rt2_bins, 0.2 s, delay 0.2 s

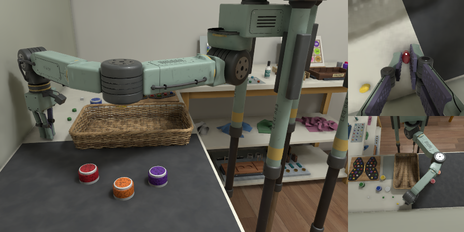R 803 -103 23, 0 0 -100, 48 87 0, 12. Base. Camera 562 775 437, -19 -90 -40, -98 21 0

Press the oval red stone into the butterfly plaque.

0 125 125 151 128 128 132 255 128 128 128
